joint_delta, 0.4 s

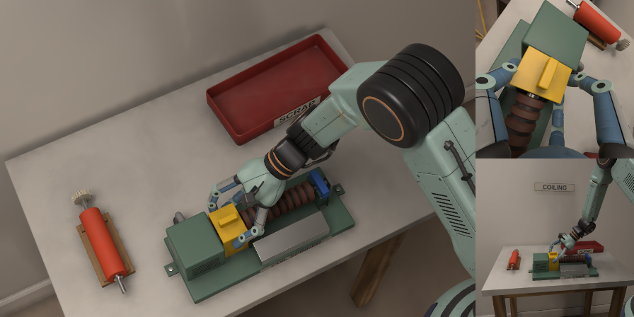R joints 32 36 117 85 47 -62, 474 -116 884, 52 48 -71, 68 -73 0, 53, tips 0 -59 147, 15 17 145, -14 16 144. Torso joints 279. Base. Camera 284 392 2109, 14 -45 -88, -96 -29 -1

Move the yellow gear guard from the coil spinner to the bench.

R502494499487503512485t500549489i489486493m515469483 B500500500
